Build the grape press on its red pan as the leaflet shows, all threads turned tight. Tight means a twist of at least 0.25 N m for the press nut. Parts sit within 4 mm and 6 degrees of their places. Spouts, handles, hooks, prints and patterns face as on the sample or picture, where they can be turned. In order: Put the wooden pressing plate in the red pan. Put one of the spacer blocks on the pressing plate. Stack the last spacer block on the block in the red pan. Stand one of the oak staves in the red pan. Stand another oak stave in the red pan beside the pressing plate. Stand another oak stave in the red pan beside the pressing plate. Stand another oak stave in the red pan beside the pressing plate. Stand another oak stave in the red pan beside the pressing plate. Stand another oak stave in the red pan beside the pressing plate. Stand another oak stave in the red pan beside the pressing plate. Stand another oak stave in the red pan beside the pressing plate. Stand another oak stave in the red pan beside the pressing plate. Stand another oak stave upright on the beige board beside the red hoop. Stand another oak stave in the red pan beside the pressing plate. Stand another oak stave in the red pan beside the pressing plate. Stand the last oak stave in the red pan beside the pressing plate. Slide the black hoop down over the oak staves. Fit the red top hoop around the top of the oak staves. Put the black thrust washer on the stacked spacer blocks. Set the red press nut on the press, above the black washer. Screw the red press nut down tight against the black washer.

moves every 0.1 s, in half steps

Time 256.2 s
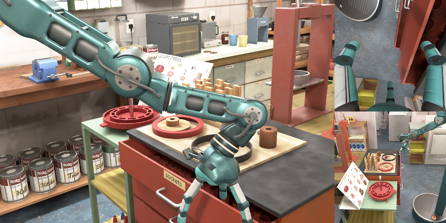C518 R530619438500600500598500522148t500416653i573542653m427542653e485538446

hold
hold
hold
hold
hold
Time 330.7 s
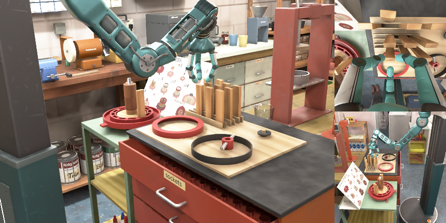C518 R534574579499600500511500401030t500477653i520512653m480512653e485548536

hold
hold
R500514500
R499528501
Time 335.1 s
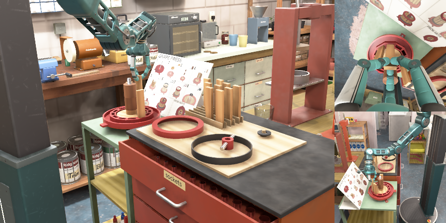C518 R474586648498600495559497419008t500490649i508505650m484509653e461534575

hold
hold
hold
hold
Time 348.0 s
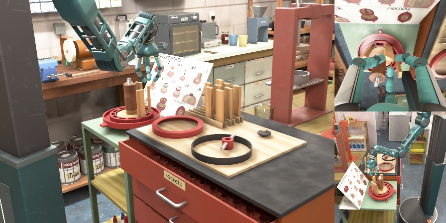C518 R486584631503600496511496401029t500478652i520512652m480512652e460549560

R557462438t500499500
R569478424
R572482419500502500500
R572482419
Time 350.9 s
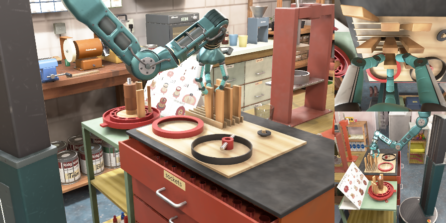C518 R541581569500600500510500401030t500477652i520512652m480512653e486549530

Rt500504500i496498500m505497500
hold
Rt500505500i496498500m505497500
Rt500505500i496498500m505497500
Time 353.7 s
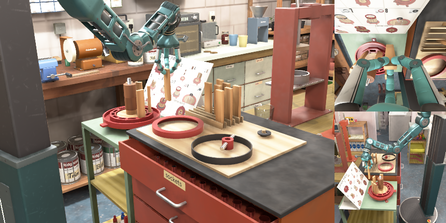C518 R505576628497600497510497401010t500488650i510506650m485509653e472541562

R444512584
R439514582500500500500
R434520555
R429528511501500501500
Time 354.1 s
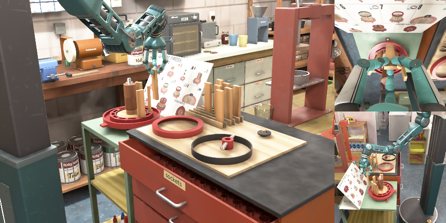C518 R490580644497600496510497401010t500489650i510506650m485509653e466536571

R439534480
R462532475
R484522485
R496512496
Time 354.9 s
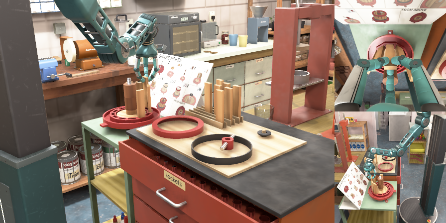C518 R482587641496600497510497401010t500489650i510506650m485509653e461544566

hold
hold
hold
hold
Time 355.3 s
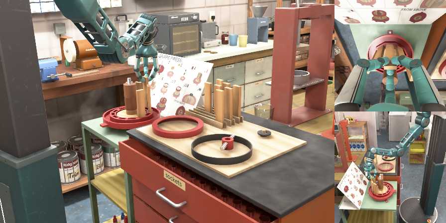C518 R482587640496600497510497401010t500489650i510506650m485509653e461544566

R500504500497500500500
R500506500
R499508501497498500500
R500510500
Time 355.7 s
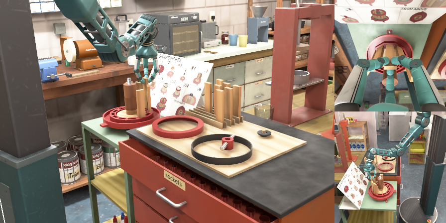C518 R482588641496600495511495401010t500489650i510506650m485509653e461543567

R500510500
R500510500
R499510499
R499510499
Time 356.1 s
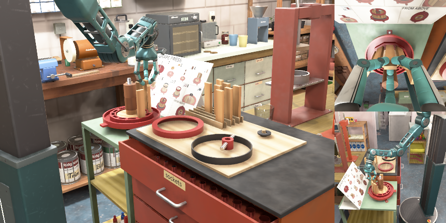C518 R482590640496600495511495401010t500489650i510506650m485509653e461543567

R500510500
R500510500
R500510500
R500510500
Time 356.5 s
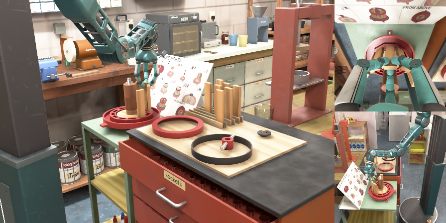C518 R482593641496600495511495401010t500489650i510506650m485509653e460544566

R500506500
hold
hold
R500502500m518490490
Rt500502498i495497497m513493493
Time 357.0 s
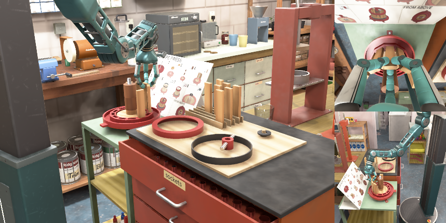C518 R482593641496600495511495401010t500489650i510506650m485509653e460544566

Rt500495501i503502500m503498497
Rt500489503i509505503m497502500
Rt500489503i510506503m496502500
R500496500t500491502i509505503m496502500
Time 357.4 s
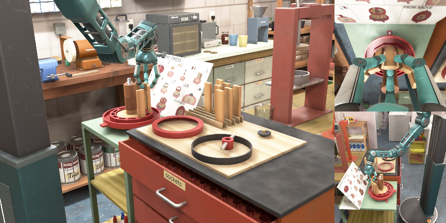C518 R482593641496600495511495401026t500478652i518510652m481511653e460544566

R501480499t500497500i504502501
R502460496500502500500t500501500
R509444481499512496500t500501500i499500500
R519440461499524493500t500501500
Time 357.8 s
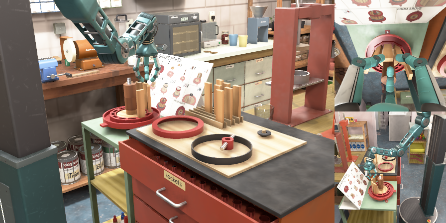C518 R484584638498600495505495400030t500477653i520512653m480512652e460544566

R533460432500530492500
R544482409500530492500m501500500
R550492398500530492500
R550494398500530492500
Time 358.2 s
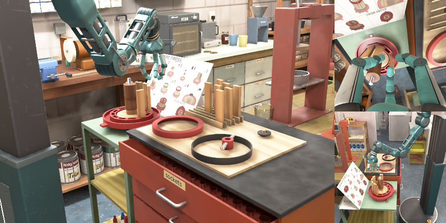C518 R493579619503600497482497402029t500477653i520511653m480512652e460552555

R552494399500530492500
R553494401500530492500
R557494402500532492500
R563494405502532490500
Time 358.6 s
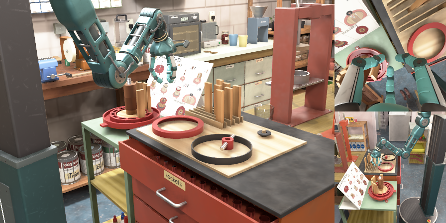C518 R505578598508600497460501408029t500477653i520511653m480511652e460558542

R568494411502530490500
R573494414503530492500
R578494419503530492500
R580494422503530492500
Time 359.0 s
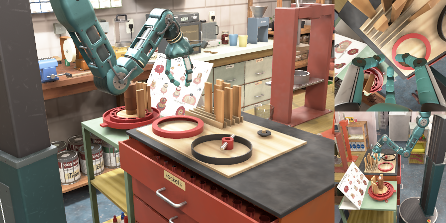C518 R519577582513599498443506418029t500477653i520511653m480511652e462561534

R583492425505530490500
R583492428505530490500
R580492427505530490500
R576494431506528492500
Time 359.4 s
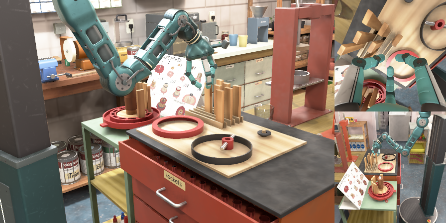C518 R539575564519598498425514435029t500477653i520511653m480511652e467560529

R559496446505522493500
R541496465503514494500
R519498483
hold
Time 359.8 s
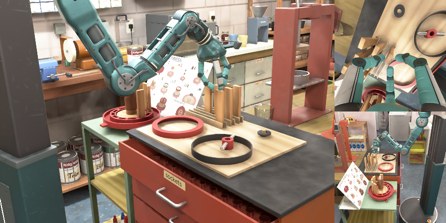C518 R547574557522598499420517443029t500477653i520511653m480511652e470559526

R499500501
hold
hold
R500500500500502500500
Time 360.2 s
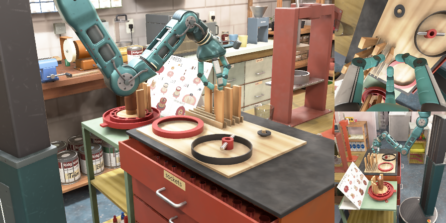C518 R546574557522598499420517443029t500477653i520511653m480511652e470559526

R500508500
R500522500
R500532500
R500534500
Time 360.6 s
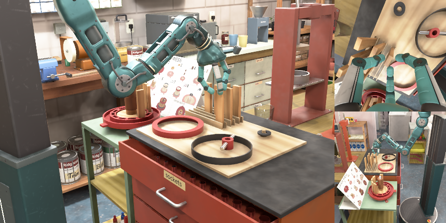C518 R546579557522598498420517443029t500477653i520511653m480511652e468560526

R500526500
hold
R500502500
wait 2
Rt500505500i495497500m504498500
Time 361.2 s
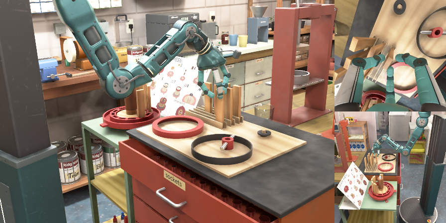C518 R546582557522598498420517443029t500477653i520511653m480511652e467561525

hold
Rt500505500i495497500m504498500
Rt500505500i495497500m504498500
Rt500501500i495497500m504497500
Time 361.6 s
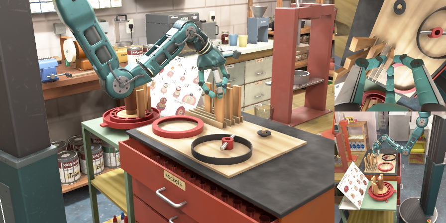C518 R546582557522598498420517443019t500482653i515509653m484509653e467561525

Rt500504498i496497497m504498498
Rt500509495i491495494m509495494
Rt500514493i486492491m514492491
R500490500t500515493
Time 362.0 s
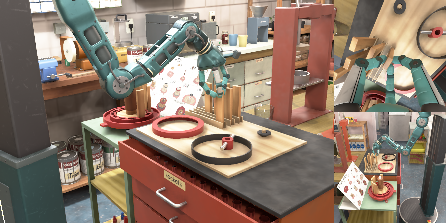C518 R546582557522598498420517443013t500482653i511506651m488507650e467561525

R500472500i489493493m510493494
R501452501500492500500t500515493i491494495m508494496
R501434504497478503500i492494495m507494496
R489440521496460504500i492493495m507494496
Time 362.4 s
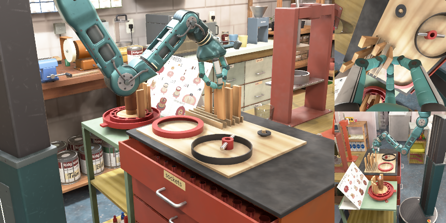C518 R546572557521598499424516437010t500482653i509505650m490506650e472559526

R464468549494446505500i492493495m506494496
R441492572491436505500i493493495m506494496
R431502582491432505500i493492495m505493496
R427504583494432505500t500516492i493492495m505493496
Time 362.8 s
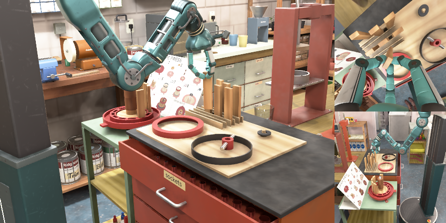C518 R536569571518598502458509410010t500482653i509505651m490506650e474557531

R427506583497434506500i494492495m505493496
R429506583497434506500i494491495m505492496
R431506582497434506500i494491495m504492496
R430504580498434504500i494491495m504492496
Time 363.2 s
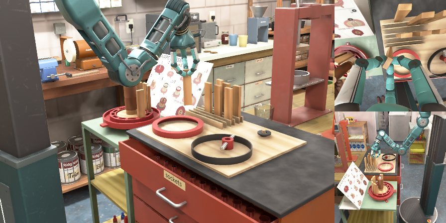C518 R520570589512599506507505400010t500482653i509505651m490506650e472555538

R427506580500434503500i495491495m504492496
R424506580499436501500i495491495m503492496
R424506577500436500500i495490495m503492497
R426514573501434501500i496490496m503491497
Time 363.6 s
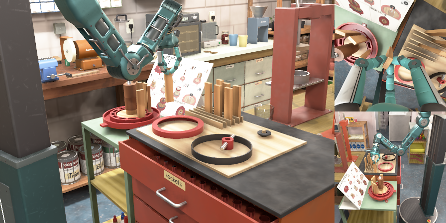C518 R504571606508599510553504415010t500482653i509505650m490506650e471552547

R425530566501432501500i496490496m503491497
R428544552503438500500t500516492i496490496m502491497
R437552535504444499500i496490496m502491497
R454552520503458500500t500517491i497490495m502491497
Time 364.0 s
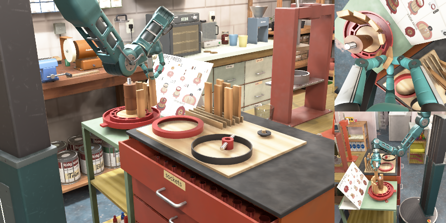C518 R489580618503599514585505448010t500482653i509505651m490506650e466551552

R473544511503474500500i497490496m501491497
R488530505503488500500i497490496m501491497
R496514501i497490496m501491497
Ri497490496m501491497
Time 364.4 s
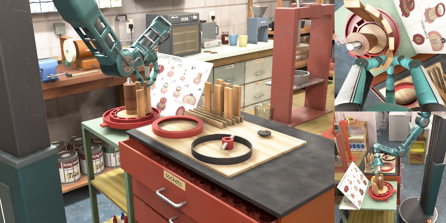C518 R485587619501599515591505459010t500482652i509505650m490506650e464552552

Ri497490496m501491497
Ri497490496m501491497
Ri497490496m501491498
Ri497490496m501491498
Ri497490496m501491498
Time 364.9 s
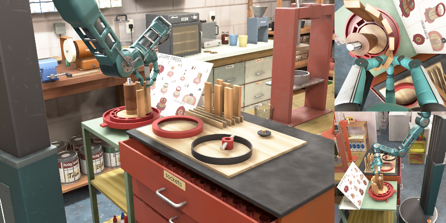C518 R484587619501599515591505459010t500482652i509505650m490506650e464552552

Ri497490496m501491497
Ri497490496m501491497
Ri497490496m501491497
R500502500499500501500i497490496m501491497
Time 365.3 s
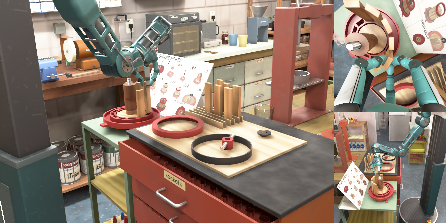C518 R485587619501599515591505459010t500482652i509505650m490506650e464552552

R500504500497502506500i497490496m501491497
R501508501497502506500i497490496m501491497
R501510501i497490496m501491498
R500510500i497490496m501491498
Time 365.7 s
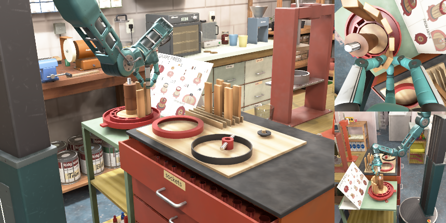C518 R485588620498599513590507458010t500482652i509505650m490506650e465552553

R499510499i497490496m501491498
R499510499i497490496m501491497
R500510500i497490496m501491497
R503510500i497490496m501491497
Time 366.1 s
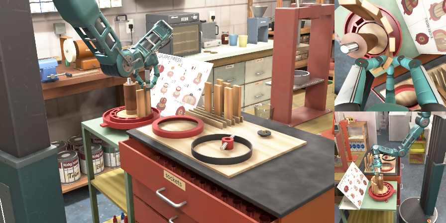C518 R484591619498599513590507458010t500482652i509505650m490506650e465552552

R501510499i497490496m501491497
R500510500i497490496m501491497
R500510500i497490496m501491497
R500508500i497490496m501491497
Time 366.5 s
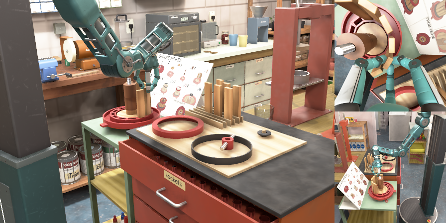C518 R485593619498599513590507458010t500482652i509505650m490506650e464552552

Ri497490496m501491497
Ri497490496m501491497
Ri497490496m501491498
Ri497490496m501491498
R499500499t500509496i498495498m501496499
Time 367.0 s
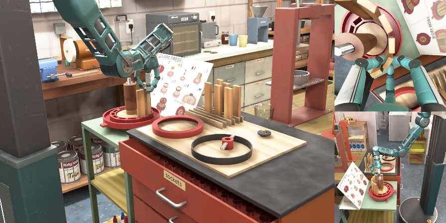C518 R485593619498599514590507458010t500482652i509505650m490506650e464552552

R499502499t500501500i499500500m500500499
R500502500t500499500i501501500m499501500
Rt500499500i502501500m498501500
Rt500499499i502501500m498501500
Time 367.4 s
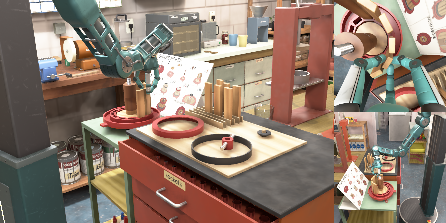C518 R485594619498599514590507458014t500479653i510506651m489507650e464552552

Rt500498499i503502500m497502500
R500490500t500497499i504502500m496502500
R500470500m498501500
R506450497499508501500t500499500i505503501m497502501
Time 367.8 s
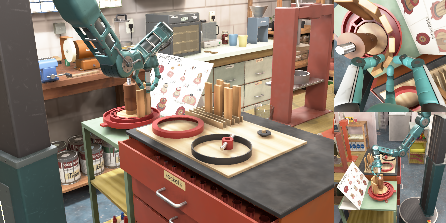C518 R485591619498599514590507458021t500477652i514508651m485509650e465552552

R517436490494522503500i505503501m496502502
R539442478493532501500i504502501
R564460463492536500500m497502501
R580476454490536501500i502501501m498501501
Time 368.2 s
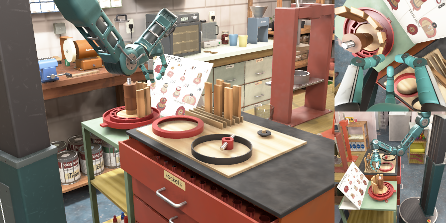C518 R493580615500600509580505440027t500476652i518511652m482511652e469550552

R587480450490536498500
R587480450490536498500
R585478450492538497500
R583478452492538497500
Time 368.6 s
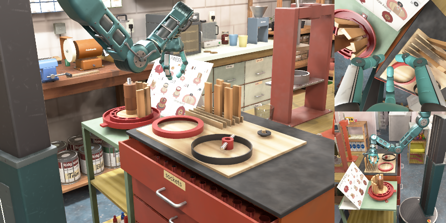C518 R511575604502600502560500420029t500476652i520511652m480511652e477548549

R583480452492536494500
R586480452492536494500
R585480450492538494500
R582484453492538494500
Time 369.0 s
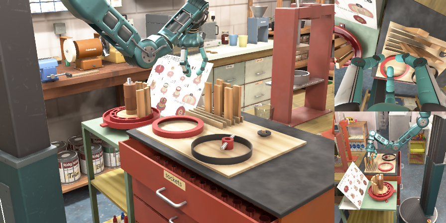C518 R527571594505600496539495408029t500476652i520511652m480511652e485543546

R574492457493536493500
R555506469495532494500
R531524483496524493500
R512526495497514494500
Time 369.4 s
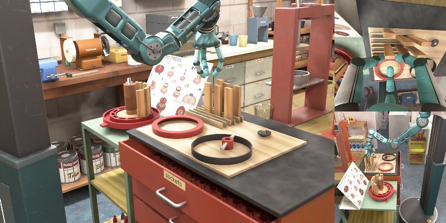C518 R542572586507599490513489401029t500476652i520511652m480511652e489542544

R500514500
R499504501500502500500
hold
hold
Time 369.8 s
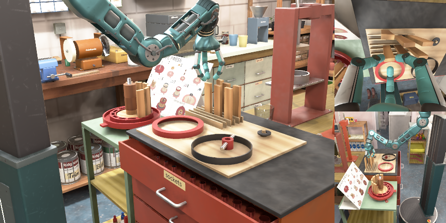C518 R542574586508599489510488401029t500476652i520511652m480511652e488542543

R500514500
R500528500
R499536501
R500532500
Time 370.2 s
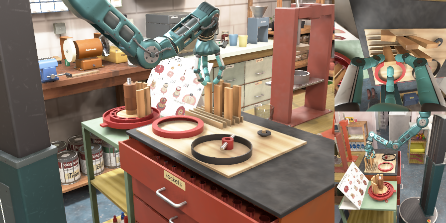C518 R542579586508599489510488401029t500476652i520511652m480511652e487544543

R500520500
hold
hold
hold
Rt500504500i496498500m504498500
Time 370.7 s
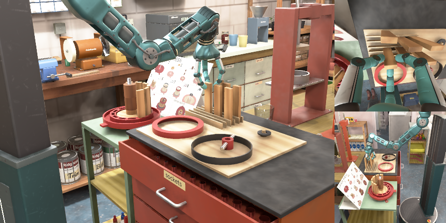C518 R542581586508599489510488401029t500476652i520511652m480511652e486544542

hold
Rt500504500i496498500m504498500
Rt500504500i496497500m504498500
Rt500504500i496498500m504498500
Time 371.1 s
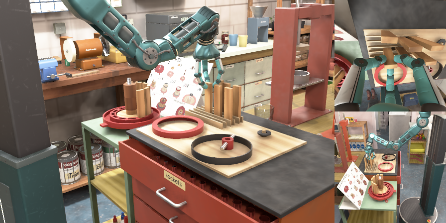C518 R542581586508599489510488401021t500481652i516509653m484509652e486544542

Rt500502500i495497500m500500499
Rt500502499i496498498m505497498
Rt500507496i491495494m511494494
Rt500511495i486492491m517490491
